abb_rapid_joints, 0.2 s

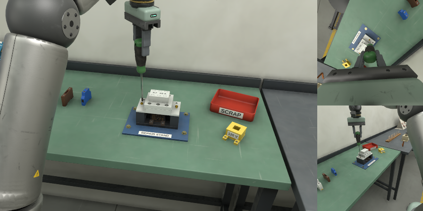R joints 14 25 1 63 0 92 36, 577 -124 244, 0 0 -100, 75 66 0, 31. Torso joints 415. Camera -161 -262 535, 84 9 -54, 14 -99 4
MoveAbsJ [13.7,24.5,1.1,63.2,-0.4,92.0,35.9], vmax, fine, tool0;
g_MoveTo 30.9;
Set_torso [415.5];

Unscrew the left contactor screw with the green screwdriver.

MoveAbsJ [10.3,24.8,-4.3,63.0,1.7,92.1,63.9], vmax, fine, tool0;
g_MoveTo 22.1;
